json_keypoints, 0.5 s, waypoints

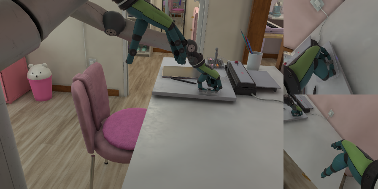R 554 0 1068, 0 0 -100, 93 38 0, 96, tips 15 -12 123, 21 106 124, 4 106 125, -13 107 122, -28 104 102. L 722 482 782, 0 1 -100, -100 -7 0, 7, tips 17 -30 107, 18 -61 108, 7 -45 64, -10 -42 58, -22 -41 52. Camera 647 -549 1231, -20 89 -42, 98 22 1
{"right": {"points": [554.3, -0.1, 1187.7, 500.5, -21.9, 1067.7, 608.0, 21.8, 1067.7], "thumb": [14.9, -12.0, 123.1], "index": [21.1, 105.6, 124.2], "middle": [3.9, 106.3, 125.3], "ring": [-12.6, 106.7, 121.6], "little": [-28.2, 104.3, 102.2]}, "left": {"points": [722.0, 480.8, 902.3, 708.3, 480.9, 782.3, 735.7, 482.9, 782.3], "thumb": [17.4, -30.3, 106.6], "index": [18.2, -60.7, 108.0], "middle": [6.6, -44.8, 64.4], "ring": [-10.5, -42.1, 57.5], "little": [-21.7, -41.4, 52.4]}}

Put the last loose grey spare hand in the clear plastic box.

{"right": {"points": [554.3, -0.1, 1187.8, 500.6, -21.9, 1067.8, 608.1, 21.8, 1067.8]}, "left": {"points": [722.0, 482.0, 930.4, 708.2, 482.0, 810.4, 735.8, 484.0, 810.5], "thumb": [17.4, -30.5, 106.8], "index": [17.2, -62.7, 108.0], "middle": [6.6, -43.8, 69.9], "ring": [-10.5, -42.1, 60.5], "little": [-21.7, -39.4, 54.9]}}
